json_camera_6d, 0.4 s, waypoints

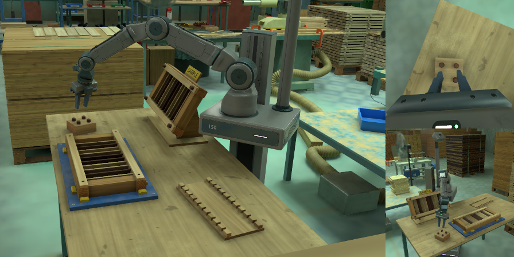R -508 -108 2027, -26 81 52, 68 -23 70, 34. Base. Camera 754, 4 -94 -35
{"arm": {"position": [-0.508, -0.108, 2.027], "rotation": [-0.691, -0.531, 0.490, 0.676, -0.235, 0.699], "gripper": 0.034}, "base": [0.000, 0.000, 0.000]}

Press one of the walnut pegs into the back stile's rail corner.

{"arm": {"position": [-0.514, -0.088, 2.060], "rotation": [-0.703, -0.552, 0.448, 0.650, -0.243, 0.720], "gripper": 0.034}, "base": [0.000, 0.000, 0.000]}
